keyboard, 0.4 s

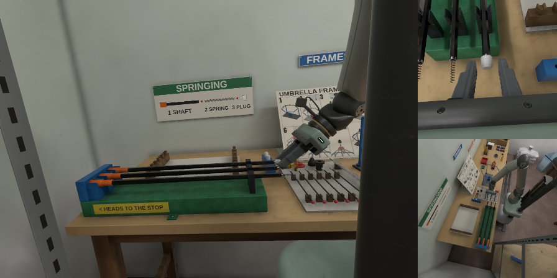R 183 211 571, -76 65 7, 10 0 100, 28. Camera 289, -2 22 98, 100 9 0

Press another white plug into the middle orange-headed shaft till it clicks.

> d4 r18 w5
